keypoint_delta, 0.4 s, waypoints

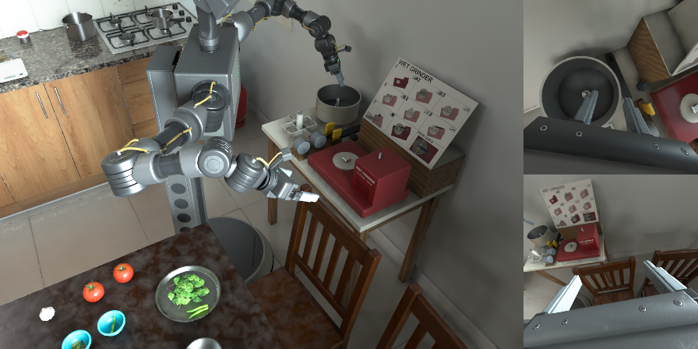R 97 812 848, 70 59 41, 54 -5 -84, 110. L 374 1068 1832, 45 89 -8, -11 -3 -99, 46. Base. Camera 1314, -1 67 74, 100 1 0

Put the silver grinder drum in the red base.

R500500500 L503575555500507516483503526 B500500500
